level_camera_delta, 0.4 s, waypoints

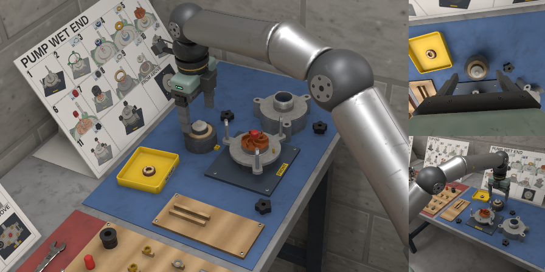R -73 768 1034, 0 100 0, 50 0 86, 88. Camera 1714, -5 62 78, 100 8 0

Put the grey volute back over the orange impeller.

R499553500500500500500
